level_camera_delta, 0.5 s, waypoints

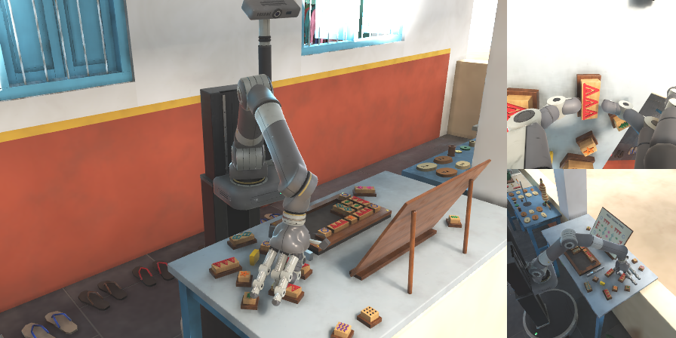R 71 741 1043, -11 97 -20, -48 -23 -85, 32, tips 0 -29 158, 30 125 157, 0 27 160, -30 125 157. Base. Camera 1652, -1 36 93, 100 2 0

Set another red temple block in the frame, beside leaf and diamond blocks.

R500504500500500500501t500500500i500501500m500500500r500499501 B500500500
